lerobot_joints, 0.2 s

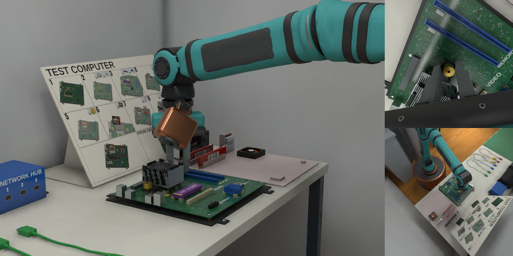R joints -18 14 88 0 77 -145, 766 224 46, 0 0 -100, -29 -96 0, 22. Camera -272 720 388, 87 -45 -22, -46 -89 -1
{"j1.pos": -17.6, "j2.pos": 14.4, "j3.pos": 88.4, "j4.pos": 0.1, "j5.pos": 77.1, "j6.pos": -145.4, "grip.pos": 20}

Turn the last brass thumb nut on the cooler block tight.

{"j1.pos": -17.7, "j2.pos": 14.4, "j3.pos": 88.5, "j4.pos": 0.0, "j5.pos": 77.1, "j6.pos": -145.3, "grip.pos": 0}
